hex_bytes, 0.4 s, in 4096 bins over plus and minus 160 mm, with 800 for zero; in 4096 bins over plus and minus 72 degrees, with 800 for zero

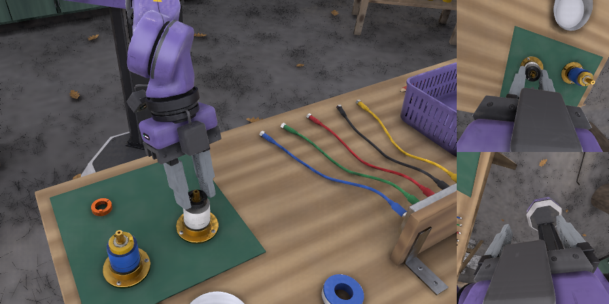R -321 242 722, 0 100 0, -96 0 27, 94. L -38 430 413, 19 94 -27, -81 0 -58, 31. Camera 506, 2 65 76, 100 -3 0

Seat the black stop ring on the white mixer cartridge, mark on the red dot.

8008018008008008000008007FA8257FC7527FDFF9
